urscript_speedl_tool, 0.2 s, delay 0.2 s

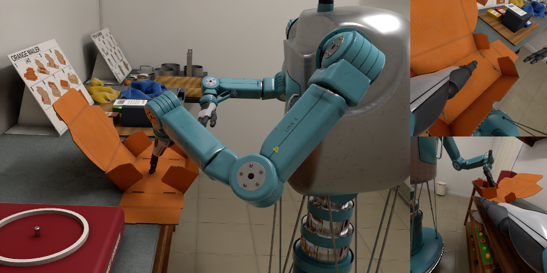R 49 521 1436, 29 87 -39, -50 -20 -84, 30, tips 55 104 74, 27 143 97, 4 154 102. L -38 456 1106, 64 64 43, 77 -54 -35, 30, tips 56 -104 74, 27 -145 96, 4 -153 103. Base. Camera 1317, 1 33 94, 100 -4 0

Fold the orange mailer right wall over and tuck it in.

speedl(in_tool([-0.133, 0.016, 0.111, -0.24, -0.28, -0.43]), a=5) # right
rq_move(177) # right
set_thumb([0.000, 0.000, 0.000]) # right
set_index([0.000, 0.000, 0.000]) # right
set_middle([0.000, 0.000, 0.000]) # right
speedl(in_tool([0.000, 0.000, 0.000, 0.00, 0.00, 0.00]), a=5) # left
rq_move(180) # left
set_thumb([0.000, 0.000, 0.000]) # left
set_index([0.000, 0.000, 0.000]) # left
set_middle([0.000, 0.000, -0.005]) # left
set_base([0.000, 0.000, 0.00])
